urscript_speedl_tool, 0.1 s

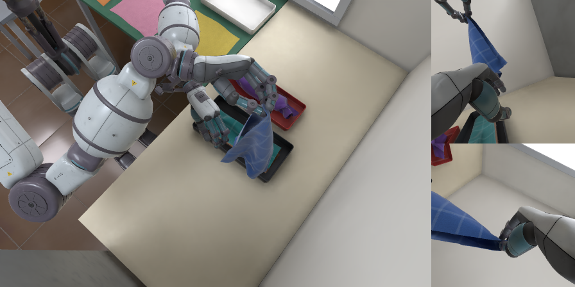R 103 576 291, 64 18 -75, 76 0 65, 0, tips 20 53 151, 29 67 154, 6 67 153. L -9 912 348, 23 74 -63, -57 63 53, 45, tips 21 -25 153, 30 -90 155, 6 -91 155. Base. Camera 1047, 0 94 34, 100 0 0

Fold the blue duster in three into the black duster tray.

speedl(in_tool([0.000, 0.037, -0.019, 0.05, 0.00, -0.32]), a=5) # right
rq_move(255) # right
set_thumb([0.000, 0.000, 0.000]) # right
set_index([0.000, 0.000, 0.000]) # right
set_middle([0.000, 0.000, 0.000]) # right
speedl(in_tool([0.000, 0.000, 0.000, 0.00, 0.00, 0.00]), a=5) # left
rq_move(159) # left
set_thumb([0.000, 0.000, 0.000]) # left
set_index([0.000, 0.000, 0.000]) # left
set_middle([0.000, 0.000, 0.000]) # left
set_base([0.000, 0.000, 0.00])
